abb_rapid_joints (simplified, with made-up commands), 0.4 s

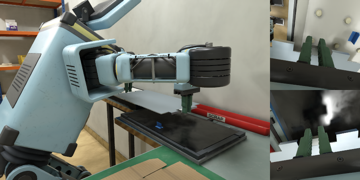R joints 131 72 -98 123 -88 91 -35, 422 -346 73, -1 -3 -100, -100 7 1, 14. L joints 127 33 -95 112 93 -88 -15, 459 119 72, 0 2 -100, 100 -6 0, 14. Torso joints 341. Base. Camera -221 -806 332, 61 77 -22, 78 -62 -2
T_ROB_R: MoveAbsJ [130.6,71.7,-98.0,122.8,-88.0,90.6,-34.9], v10, fine, tool0;
T_ROB_R: g_MoveTo 14.1;
T_ROB_L: MoveAbsJ [127.1,33.3,-94.6,112.2,93.4,-87.9,-15.0], v10, fine, tool0;
T_ROB_L: g_MoveTo 14.0;
Set_torso [340.6];
Set_base [0.0,0.0,0.0];

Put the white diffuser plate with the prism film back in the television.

T_ROB_R: MoveAbsJ [129.4,54.1,-96.7,118.3,-86.1,88.0,-22.5], v300, fine, tool0;
T_ROB_R: g_MoveTo 14.0;
T_ROB_L: MoveAbsJ [126.6,46.1,-93.6,110.5,93.0,-88.8,-29.5], v300, fine, tool0;
Set_torso [339.4];
Set_base [0.1,-0.1,0.0];
